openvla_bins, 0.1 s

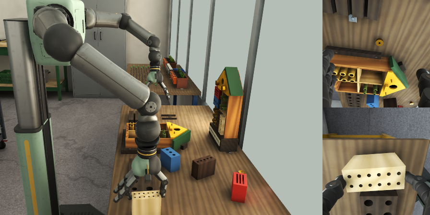R -52 284 904, -5 94 33, -98 1 -17, 87, tips 0 -56 145, 23 95 136, 0 49 147, -23 95 136. L -34 -61 1601, 1 100 3, 99 -1 16, 126, tips 0 75 145, 23 -74 147, 0 -74 147, -23 -74 147. Base. Camera 659, 4 -94 -33

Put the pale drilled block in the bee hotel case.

128 112 124 128 129 127 147 128 128 128 128 128 128 128 128 128 128 128 128 128 128 128 128 128 128 255 128 128 128 128 128 128 128 128 128 128 128 128 128 128 128
